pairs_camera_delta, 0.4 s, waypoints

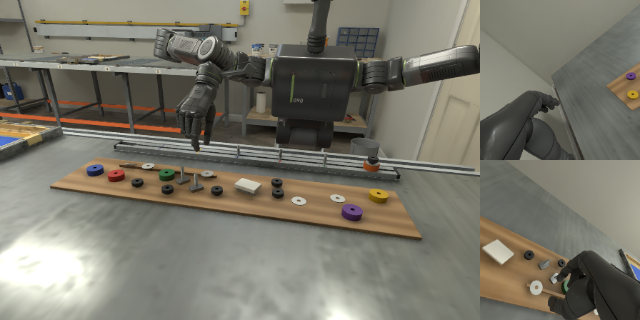R -94 -42 678, -2 91 42, -42 37 -83, 17, tips 15 24 125, 15 69 126, 6 44 73, -10 40 65, -22 39 59. L 562 -232 532, -2 91 42, 20 -41 89, 96, tips 15 12 123, 21 -106 124, 4 -106 125, -13 -107 122, -28 -104 102. Base. Camera 337, 2 -91 -42

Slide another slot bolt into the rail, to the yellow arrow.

R: position x=-42 y=+31 z=-33 rotation rx=+0.0 ry=-7.1 rz=-3.4 grip=-1 thumb thumb_x=+0 thumb_y=+0 thumb_z=+0 index index_x=+0 index_y=+0 index_z=+0 middle middle_x=-1 middle_y=+0 middle_z=+1 ring ring_x=+0 ring_y=+0 ring_z=+0 little little_x=+0 little_y=+0 little_z=+0 | L: position x=+0 y=+0 z=+0 | base forward=+0 left=+0 turn_left=+0.0
